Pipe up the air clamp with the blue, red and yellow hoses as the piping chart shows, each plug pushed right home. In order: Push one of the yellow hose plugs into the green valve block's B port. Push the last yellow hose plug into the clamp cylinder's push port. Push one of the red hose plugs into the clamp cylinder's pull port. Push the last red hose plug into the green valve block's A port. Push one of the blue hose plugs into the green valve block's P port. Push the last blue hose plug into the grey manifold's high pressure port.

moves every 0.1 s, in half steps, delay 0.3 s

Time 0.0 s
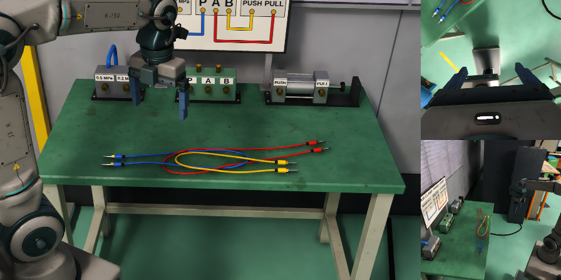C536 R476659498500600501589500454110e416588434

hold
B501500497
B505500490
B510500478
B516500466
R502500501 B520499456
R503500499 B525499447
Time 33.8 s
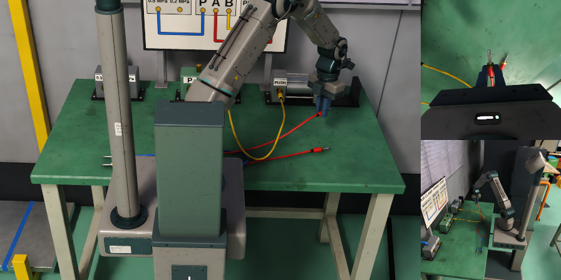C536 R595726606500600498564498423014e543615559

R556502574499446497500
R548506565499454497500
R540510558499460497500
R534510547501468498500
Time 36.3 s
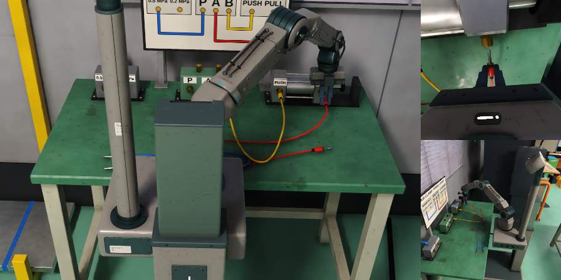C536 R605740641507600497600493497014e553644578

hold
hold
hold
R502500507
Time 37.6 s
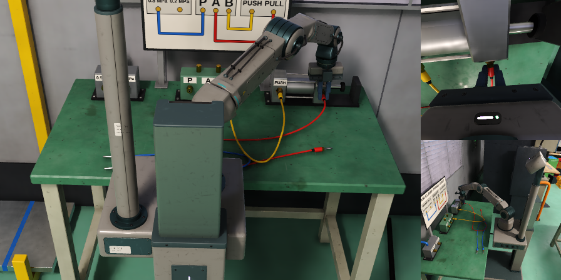C536 R605740649506600496600494498014e553654583

R503502516
R502502507
R500502500
R499500497
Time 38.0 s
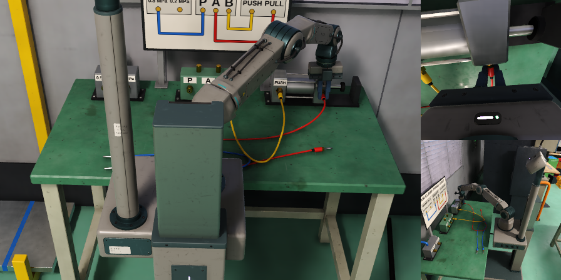C536 R605740649506600494600494497014e553657584

R500500496
R499500497
R499500497
R499500497
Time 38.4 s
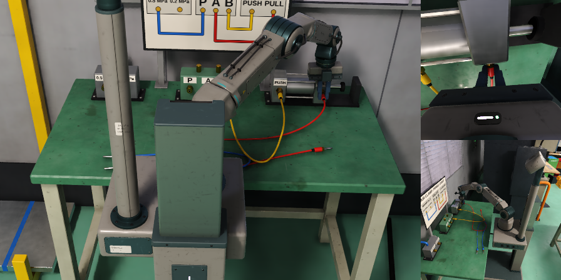C536 R605740649507600497600493497014e552653583

hold
R501500496
R501500496500500500515
R501500498
R500500500
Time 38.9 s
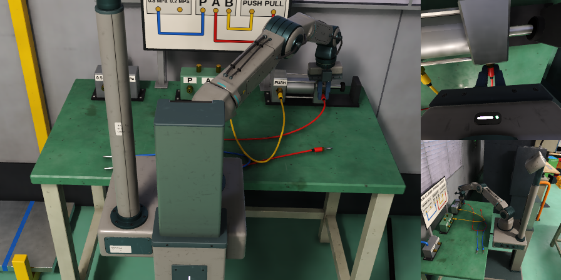C536 R605740649507600497600493497014e552653583

R499500504
R497500503
hold
hold
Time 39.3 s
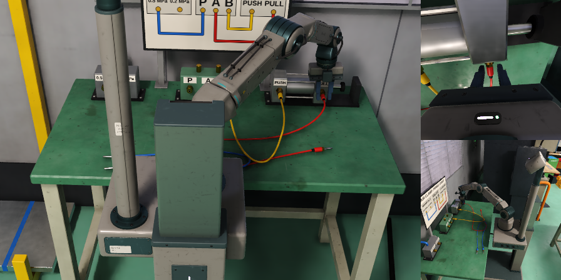C536 R605740649507600497600493497029e553653583

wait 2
R499480497
R497460490500504500500
R493444474502520501500e501446475
R489440455501536503500
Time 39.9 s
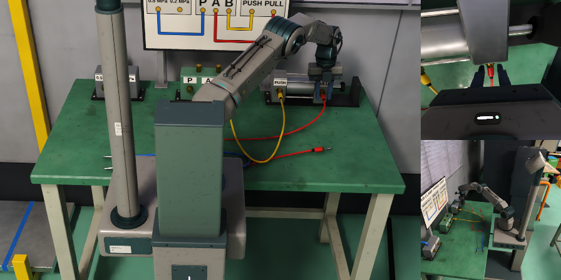C536 R605740649507600497600493497029e552653583

R488436436501548503500
R484440422501556503500
R481456408501562503500
R480478399501562503500
